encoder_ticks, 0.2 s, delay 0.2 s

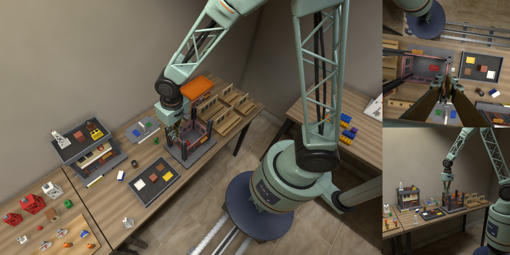R joints 48 23 125 0 32 30, 415 -433 160, 0 0 -100, 98 19 0, 5. Torso joints 30. Base. Camera 640 36 930, -33 -49 -80, -83 55 1
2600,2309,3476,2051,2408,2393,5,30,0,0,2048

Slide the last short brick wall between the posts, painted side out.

2600,2365,3505,2052,2318,2391,0,30,0,0,2048
